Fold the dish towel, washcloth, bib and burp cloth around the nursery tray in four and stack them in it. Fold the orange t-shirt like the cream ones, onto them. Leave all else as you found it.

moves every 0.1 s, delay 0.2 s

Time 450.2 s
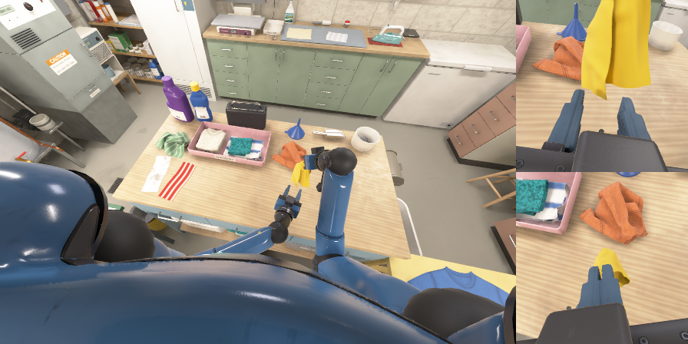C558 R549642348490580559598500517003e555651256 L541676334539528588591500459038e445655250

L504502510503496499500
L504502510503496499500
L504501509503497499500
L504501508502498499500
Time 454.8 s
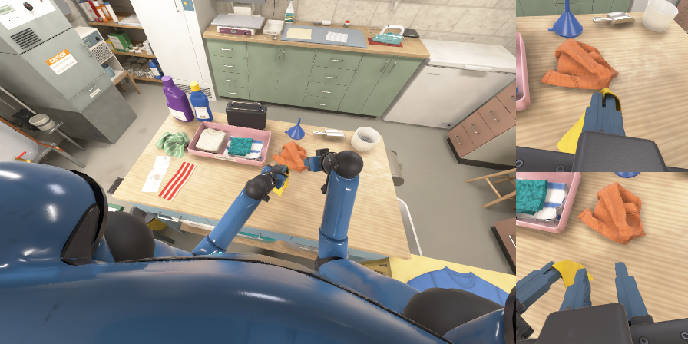C558 R554644346487578562598501520034e557652252 L530660352551553567580498440002e451655253

R514505494504498500500 L499487509493495503500
R514506494504497501500 L499487509493496503500
R514506493504497501503 L499487510493496503500
R513506493504497501500 L500488510493496503500
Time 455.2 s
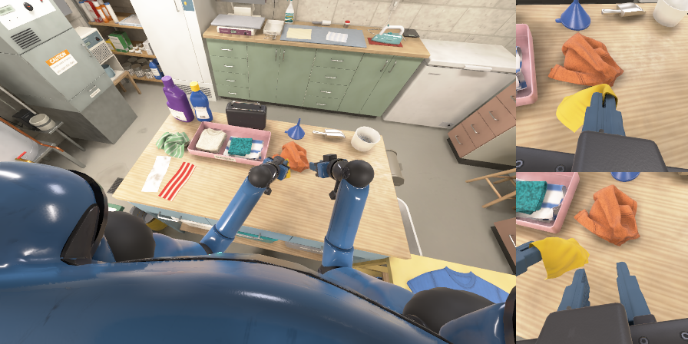C558 R560646344484574565597500524034e558654245 L529655355545562564583497445002e457654262

R511507493504497501500 L500488510493496504500
R509508493504497501500 L500488509493496504500
R507509494505497501503 L500490509493496503500
R504510494505497501500 L500492509493496503500
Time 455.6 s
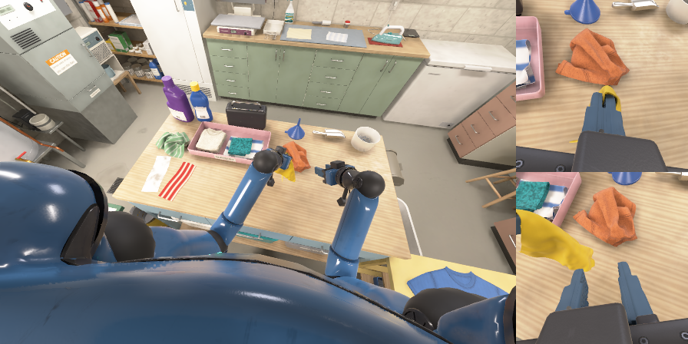C558 R565649340479570568596500528037e558655238 L529650360538571560587496451002e465652272

R500510494505498501500 L500493508493496503500
R498510494506501501500 L500494507493496504500
R496512493507503502500 L500495506493495503500
R494515492507503502500 L500497505493493501500
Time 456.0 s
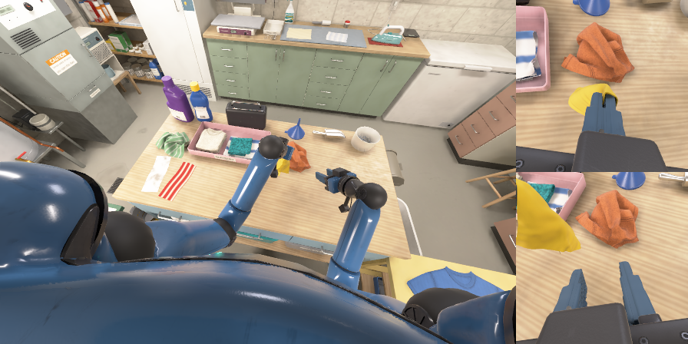C558 R565654338477564574595500530040e555655229 L529647364530579554590495456002e472648281

R493516491507503502500 L500498504494491500500
R492516491507504502500 L501498504495490499500
R491515492507504502500 L502498504495489498500
R491514493507504501500 L503498504495489498500
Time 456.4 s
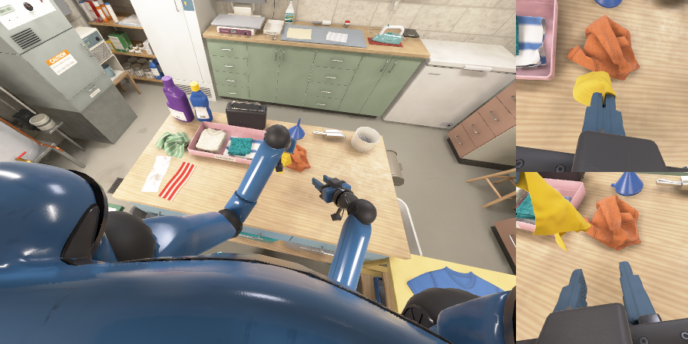C558 R562661334479555581597500525040e550654215 L529646366523584549595492469002e476644286

R491512494507504501500 L503498504495490498500
R491509497507503502500 L503499503495490499500
R491507498506503502500 L503499503495490499500
R492503500504505501500 L504499503496491498500
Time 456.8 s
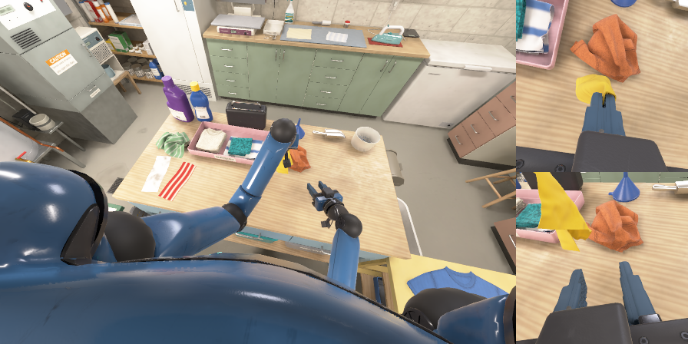C558 R558666332482545587598500520040e549651204 L530645368518587546598487486002e480641290

R491501502502506501500 L505499502496491498500
R490500504501506500500 L505499501495491499500
R490500505500507500500 L504499502496491499500
R490499507500507500500 L504499501496491498500
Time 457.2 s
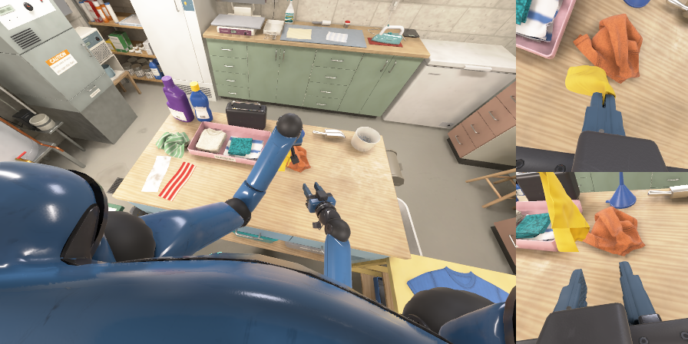C558 R554667333491541591599500510040e553650201 L533645369513590541599484503002e483638293

R489499508500506500500 L504499501496492498500
R488498509500506500500 L504500501496492499500
R488498510500506500500 L504500500496492499500
R489499510500506500500 L505499500497493499500
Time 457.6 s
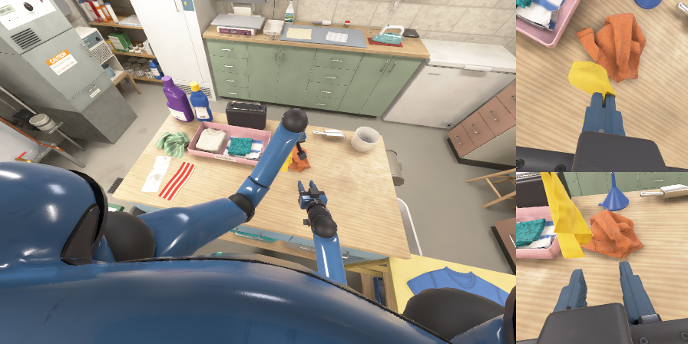C558 R549667336499541591600500501040e558651204 L534645369510592538597483515002e486636296

R490499509500505500500 L504499500497494499500
R494498506501503500500
hold
R499500499 L500500499
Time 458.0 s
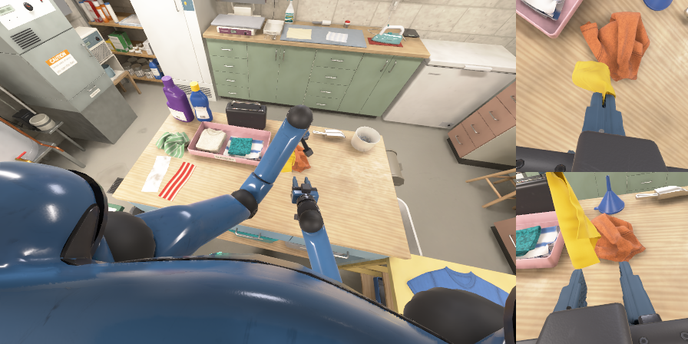C558 R545666340506541591600500494040e560653209 L536645369508593535596483524002e488634297

hold
hold
hold
R496499505500502500500 L502500500499497499500
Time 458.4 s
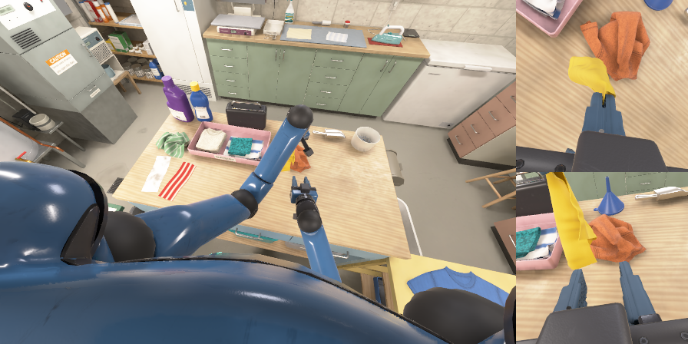C558 R545666340505541591600500494040e560653209 L536645369508593535596483524002e488634298

R492498509500504500500 L503500500497494499500
R491498510500504500500 L503500500497494499500
R492499508499504500500 L503500500498495499500
R495499504 L502499500
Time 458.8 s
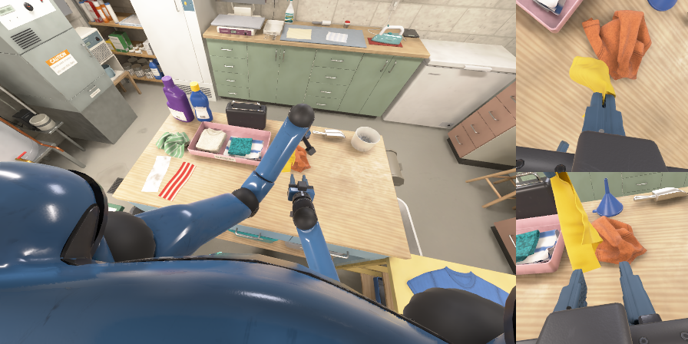C558 R542666343510540591599500490040e560654214 L537645369507594532594482530002e489632299

L501499499
hold
hold
R500500500
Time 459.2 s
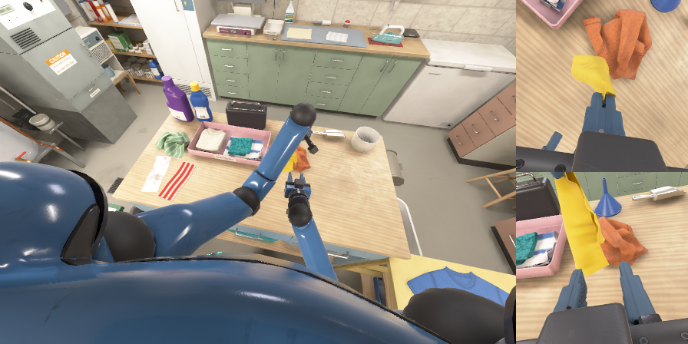C558 R541666344511541590599500488040e560654216 L538645369507595532593482533002e490632299

hold
hold
hold
hold
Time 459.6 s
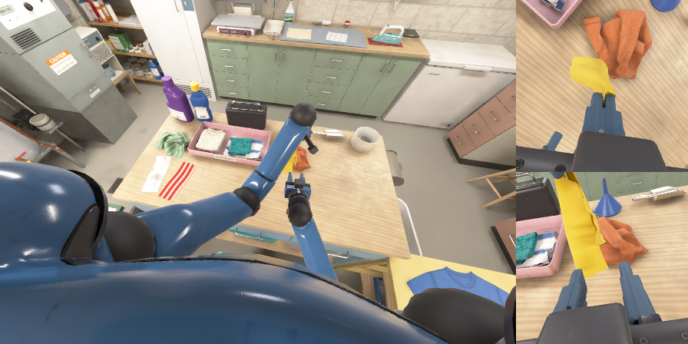C558 R541666344511541590599500488040e560654216 L538645369507595532593482533002e490632299

hold
hold
hold
hold
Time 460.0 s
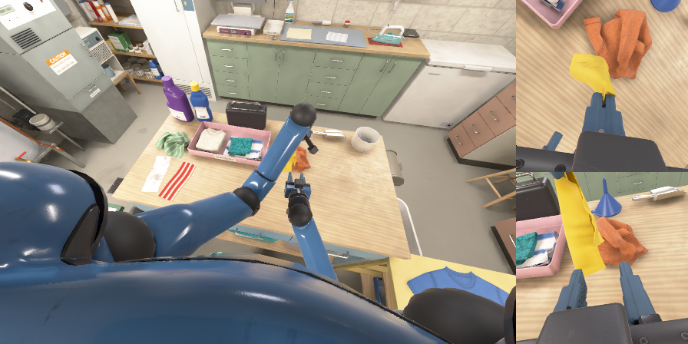C558 R541666344511541590599500488040e560654216 L538645369507595532593482533002e490632299

hold
hold
hold
hold
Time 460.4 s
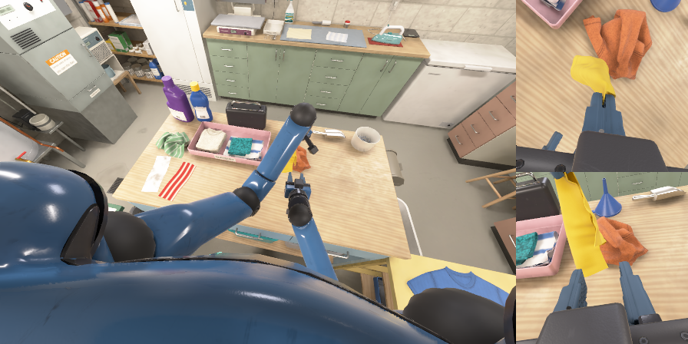C558 R541666344511541590599500488040e560654216 L538645369507595532593482533002e490632299

hold
hold
hold
hold
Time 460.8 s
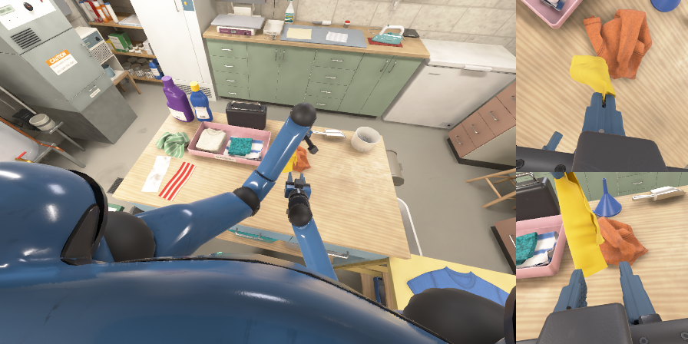C558 R541666344511541590599500488040e560654216 L538645369507595532593482533002e490632299

hold
hold
hold
hold
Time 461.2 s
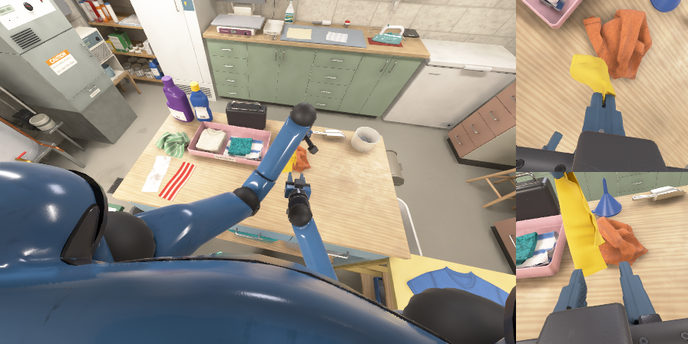C558 R541666344511541590599500488040e560654216 L538645369507595532593482533002e490632299

hold
hold
R499497502500502500500
R498494505500503500500
R497494507500504500500
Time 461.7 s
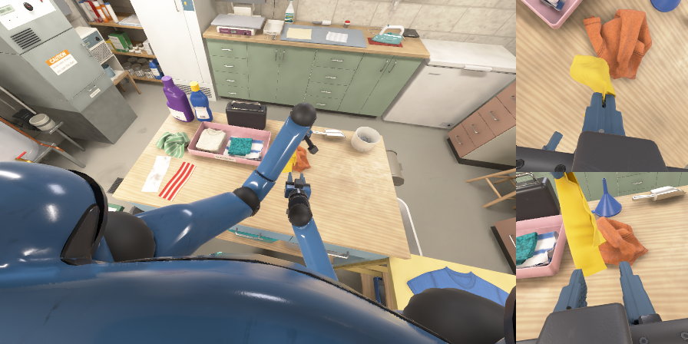C558 R541665345512541590599500486040e560654217 L538645369507595532593482533002e489632299

R497495508499504500500
R497495509499505500500
R498495510499506501500
R499496510499506501500
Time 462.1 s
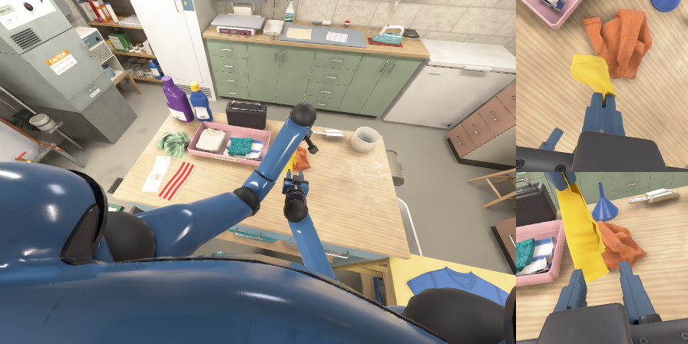C558 R540663348518542589598500480040e558655223 L538645369507595532593482533002e490632299

R500498511499506500500
R502499511499505500500
R503500511499503500497
R503502512500502500497
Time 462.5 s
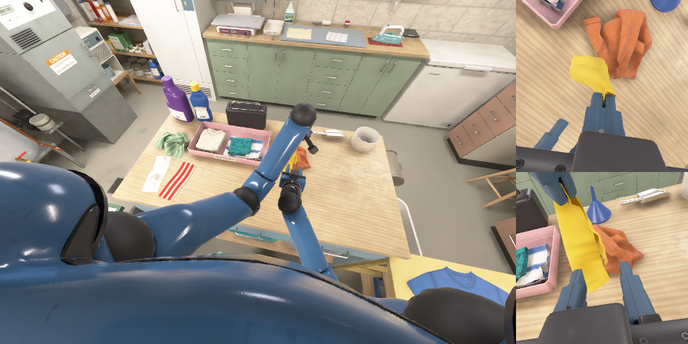C558 R540662352525543587596500472040e555655231 L538645369507595532593482533002e490632299

R503504512
R504506511
R504507511500499500497
R504506510
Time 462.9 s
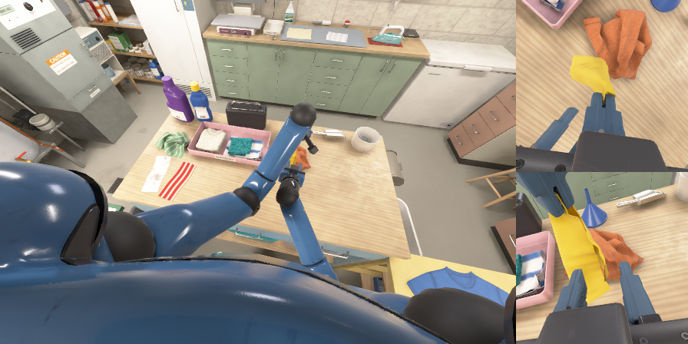C558 R542664358527543586595500470037e554655235 L538645369507595532593482533002e490632299

R503505507
R501503504
hold
hold
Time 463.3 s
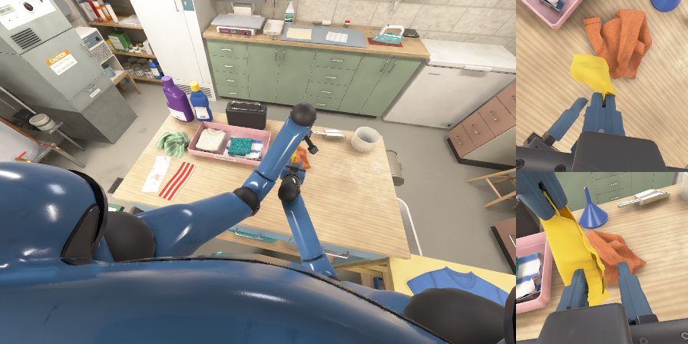C558 R543666362527543586596500470036e553655237 L538645369507595532593482533002e489632299

R500499499500500500464
hold
hold
R500500500
hold
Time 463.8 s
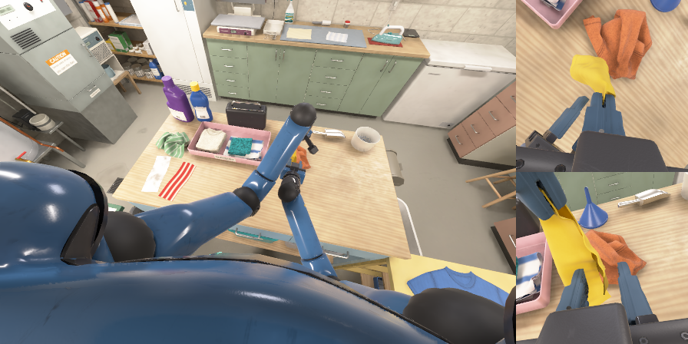C558 R543666362527543586596500470025e553655237 L538645369507595532593482533002e490632299

hold
hold
hold
hold
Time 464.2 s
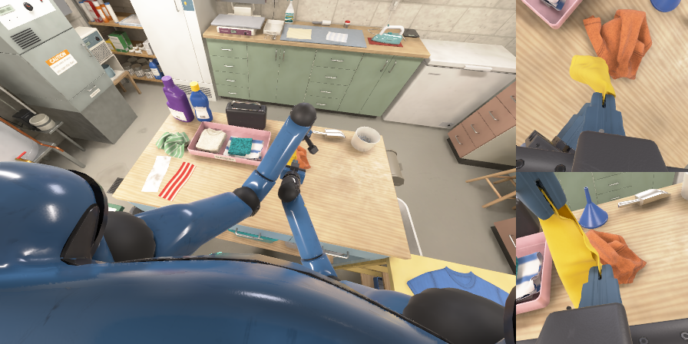C558 R543666362527543586596500470002e553655237 L538645369507595532593482533002e490632299

hold
hold
R501500498499498500500 L499500500501503500500
R502499497498496500500 L497500499501506500500
R502499496498494500500 L496500499502507501500
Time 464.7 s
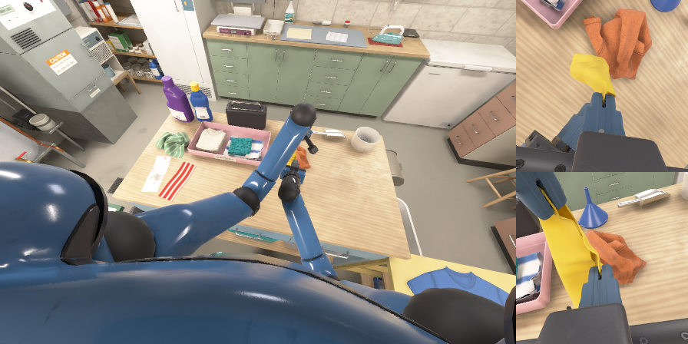C558 R543666362526544586596500471002e553655237 L538645369507594532593482532002e489632298

R501499495498493500500 L496500499503507501500
R502498495498493500500 L496500498503508500500
R502498495498493500500 L496500498502509500500
R503499494497493500500 L496500499502509501500
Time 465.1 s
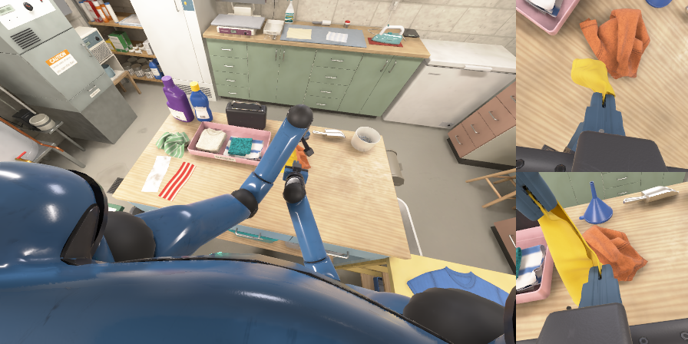C558 R544666360518546587598499480002e554655234 L536645369510593534596482521002e487635297

R502499494497492500500 L495501499503510501500
R502498495498491500500 L495501498504511500500
R502497494497491501500 L496500497504511500500
R502498493497491501500 L495501497503511501500
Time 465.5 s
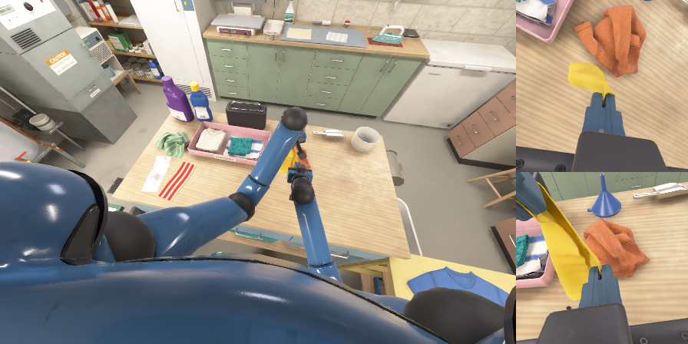C558 R545665357506550586600499493002e555655230 L534645368516592537598482503002e484637295

R502498493497490500500 L495501497504511501500
R502498494497490500500 L495501497504512500500
R501498494496490500500 L495501497504513500500
R499498494496489500500 L495501497504513501500
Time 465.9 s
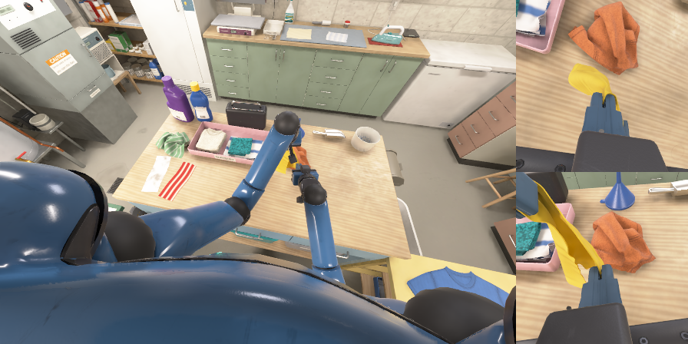C558 R546664355495554584600499506002e556655229 L532646366521590538598483487002e480640292

R499497494497489500500 L495501497504513501500
R500497494498490497500 L495501496504513501500
R500497494498491493500 L494501495504513500500
R499497494498492492500 L495501495504514500500
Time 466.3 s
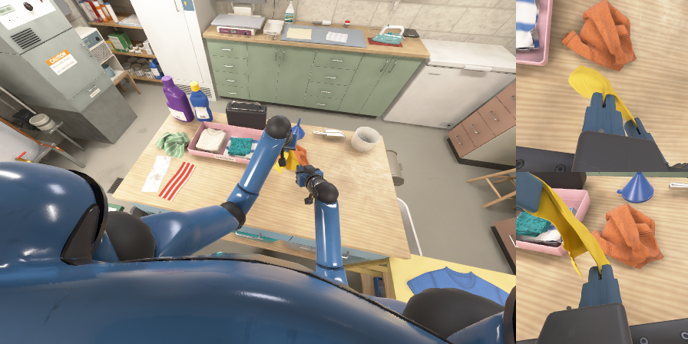C558 R546663352481558579597498524002e555655230 L530647365528588539592486464002e476643289

R499496495498491492500 L495502495505514501500
R500496496498491491500 L495502495505514502500
R500496496498491491500 L495502494505514503500
R500496496499491491500 L495502495505513505500
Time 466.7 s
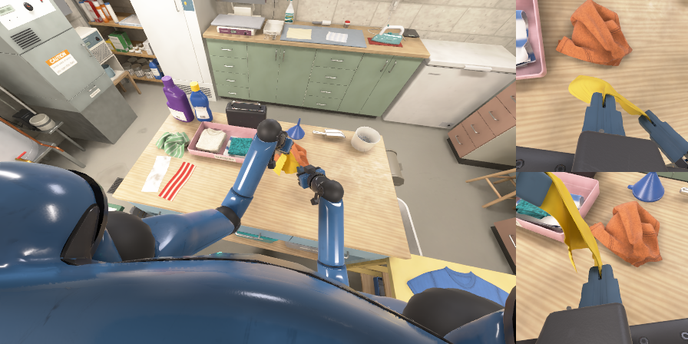C558 R546662350479563574592486538002e556655232 L527647363536585538582491444002e472646287

R500495496499491491500 L495502495505513506500
R500495496498491492500 L495502495505513506500
R500496496498491492500 L495502495506513506500
R500496496498491491500 L495502495506513506500
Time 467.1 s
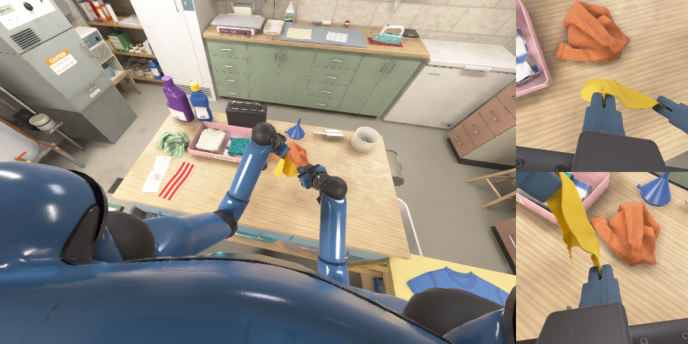C558 R545660348477568570583476550002e556655235 L525648360536585538569502428002e470647285

R500495496498491491500 L495502495506513506500
R500495496499491491500 L495502495506512506500
R500495496499491491500 L495502495506512506500
R499496496498491491500 L495503494505513507500
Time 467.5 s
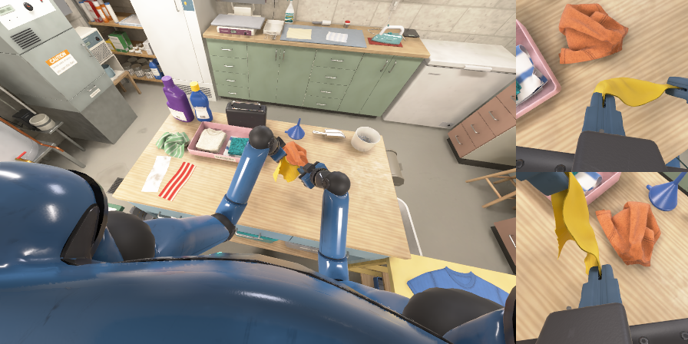C558 R546658346478572566573468561002e556655238 L523649358536585538555514418002e468648282

R499496495498491491500 L495503494505513507500
R500496495499491492500 L496502494506513506500
R500496495499491492500 L496502493506512505500
R500497495498492492500 L495503492505512506500
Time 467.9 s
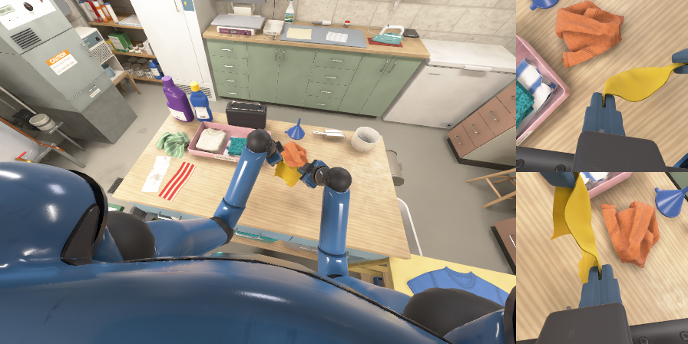C558 R545656344479577561558460571002e556654241 L521650356535585539536526410002e467650279

R500498494498492492500 L495503492505512506500
R499498494499491492500 L495503492505512506500
R499498494499492492500 L495504492505512505500
R500498493498492492500 L496503492505511505500
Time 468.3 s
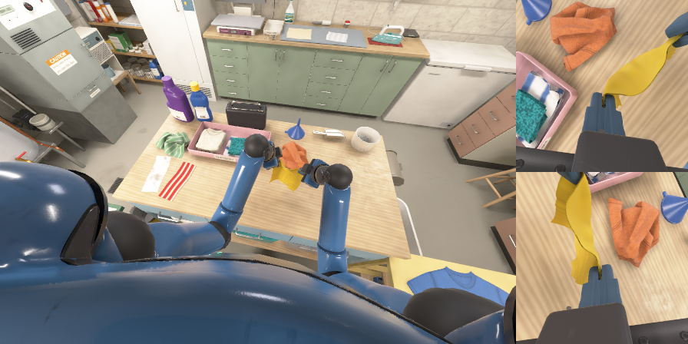C558 R545655342481580556543455578002e556654244 L519652353535585539516536408002e465651276

R500498492498492492500 L495503491505511505500
R500499492499493492500 L495503490505511505500
R500500492499493493500 L495504489505510505500
R500501491500495495500 L495504489505509505500
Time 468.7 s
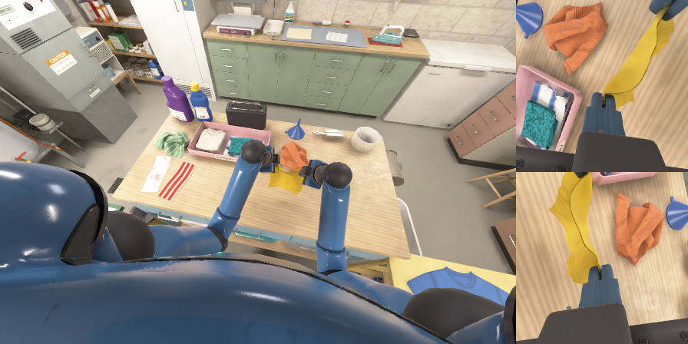C558 R545654339485584553528452584002e555654244 L517653349535585540496543410002e462652271

R499501489502498498500 L495504489504508504500
R498502485503499499500 L495504486504505502500
R497504481503499499500 L494504482504502500500
R496505479503500499500 L494505479504500499500
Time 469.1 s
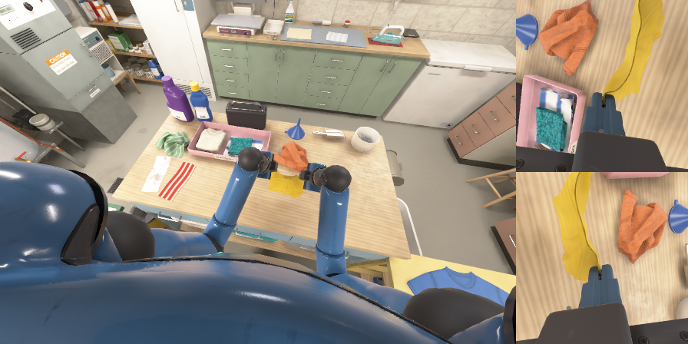C558 R545655334487584553520450584002e555655238 L515655344535584541482549415002e458654265

R496505479 L493505479503500499500
R498503487501500500500 L495503486
hold
hold
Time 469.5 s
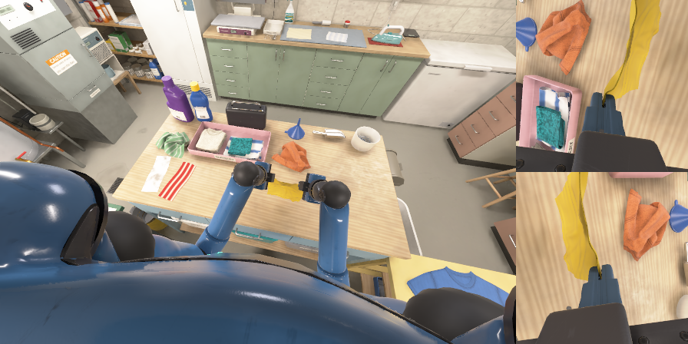C558 R544657326488582556519447583002e556655228 L512657335536582545482554418002e452655256

L501501502
hold
R500499499
hold
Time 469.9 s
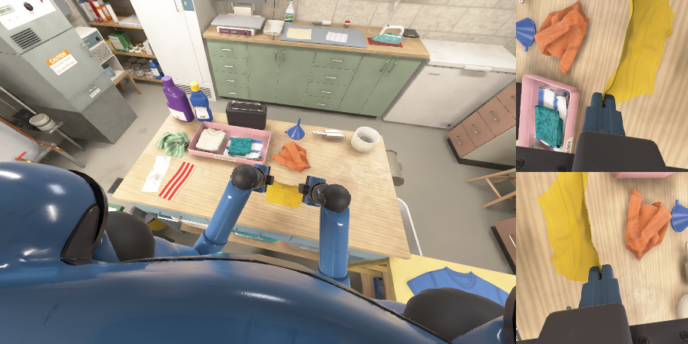C558 R544657325487582556519447582002e556655227 L512658335536582545482553417002e452655255

R499499498 L500500498
hold
hold
hold
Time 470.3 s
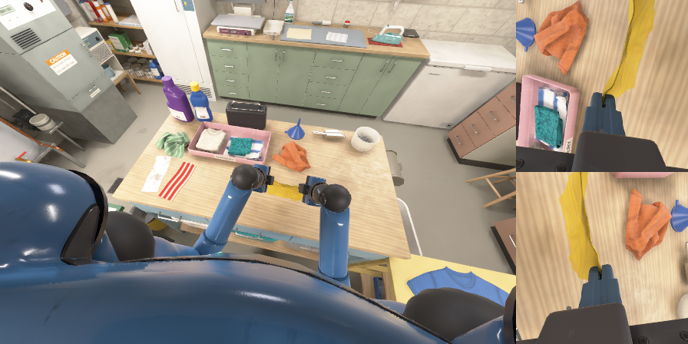C558 R544657325487582556519447582002e556655228 L512658335536582545482553417002e452655255

R499502491501500500500 L497502490502500500500
R497504482502500499500 L494504480503500500500
R496504479503500499500 L493504476503500499500
R497504481 L494504479503500499500
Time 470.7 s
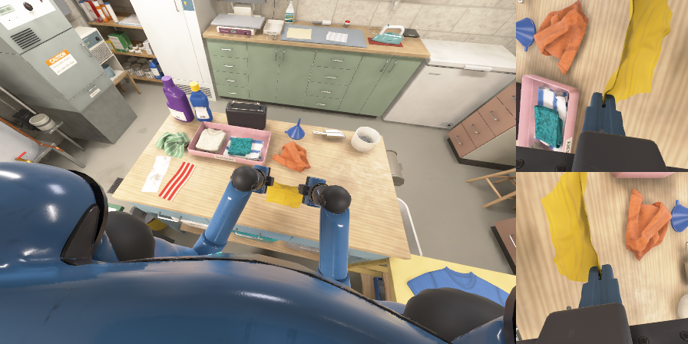C558 R543658322487582556519446582002e556655221 L511659331536581546482555418002e448655249

R499502489501500500500 L496503488
R500501498
hold
hold
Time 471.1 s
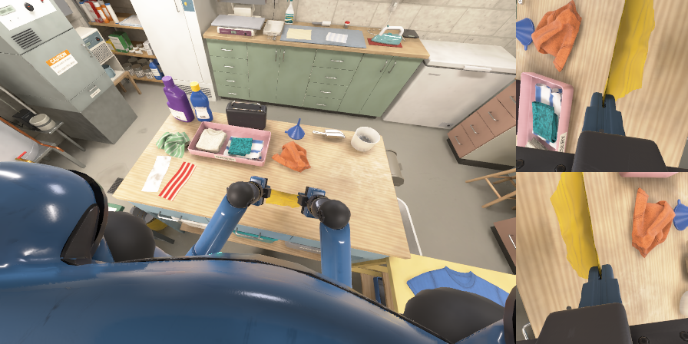C558 R543659317488580559519444580002e558654215 L509660325537579549482557420002e443655245

hold
hold
hold
L500499499
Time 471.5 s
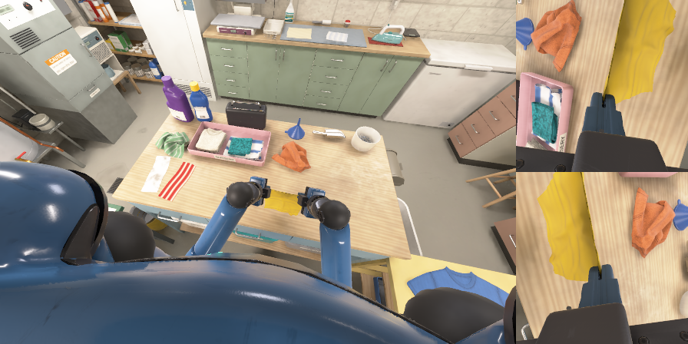C558 R542659316488580558519444581002e557654214 L509660325536580548482557420002e443654244

hold
hold
hold
hold
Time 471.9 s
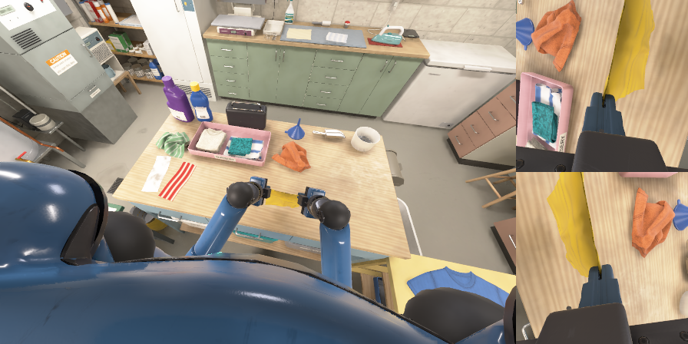C558 R542659317488580559519444581002e557654215 L509660325536579549482557420002e443654244

hold
hold
hold
hold
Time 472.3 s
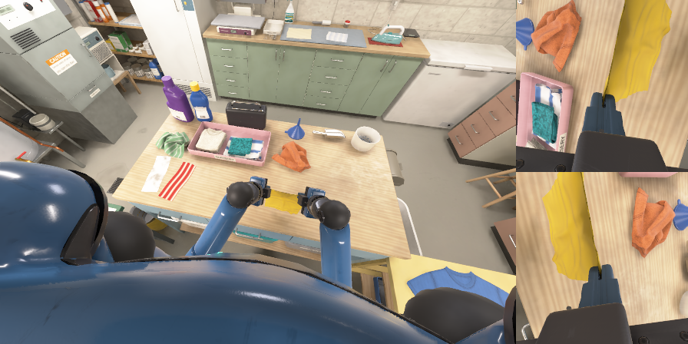C558 R542659317488580559519444581002e557654215 L509660325536579549482557420002e443654244

hold
hold
hold
hold
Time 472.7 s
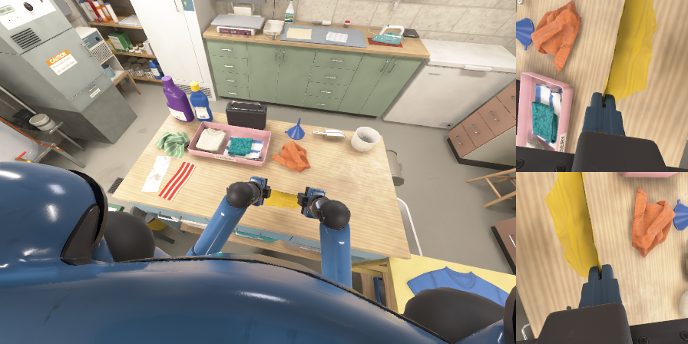C558 R542659317488580559519444581002e557654214 L509660325536579549482557420002e443654244

hold
hold
hold
hold
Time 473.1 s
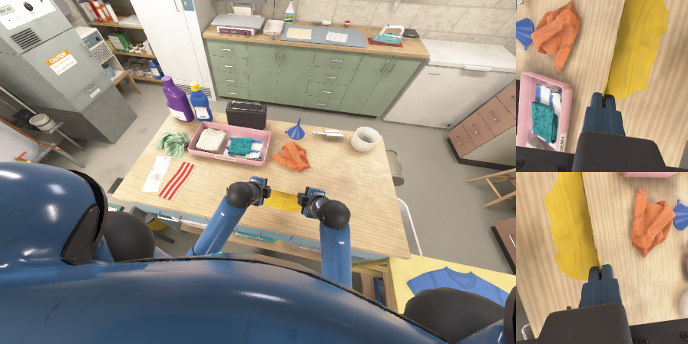C558 R542659317488580559519444581002e557654215 L509660325536579549482557420002e443654244

hold
hold
hold
hold
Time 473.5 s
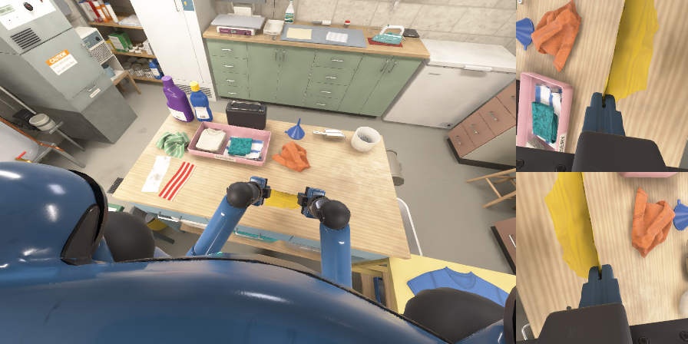C558 R542659317488580559519444581002e557654214 L509660325536579549482557420002e443654244

hold
hold
hold
hold
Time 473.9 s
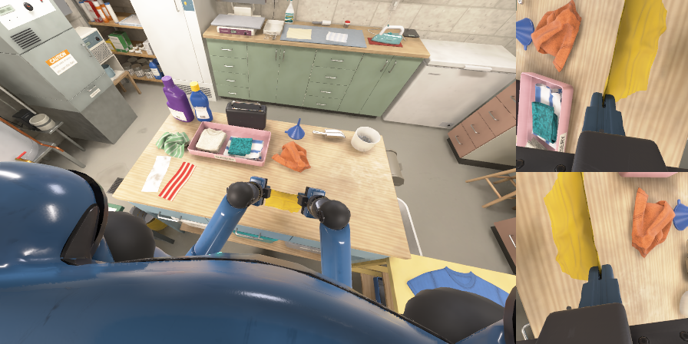C558 R542659317488580559519444581002e557654215 L509660325536579549482557420002e443654244

hold
hold
R501502503 L501502503499500500500
R502505507499500500500 L502505507498500500500
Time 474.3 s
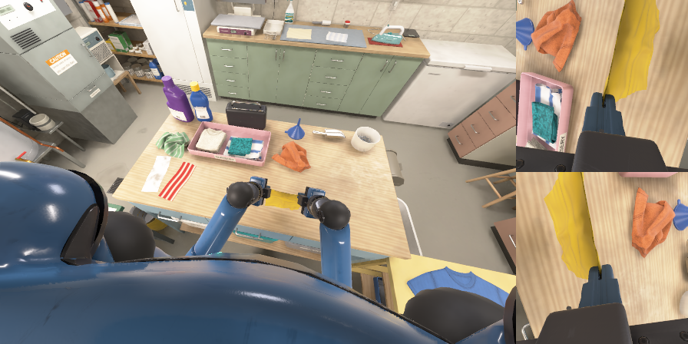C558 R542659317488580559519444581002e557654214 L509660325536579549482557420002e443654244

R502506510497500501500 L502506509498500501500
R502506511497500501500 L502506511498500501500
R503508511497500500500 L502508512497500501500
R503508512497500500500 L503508512497500501500
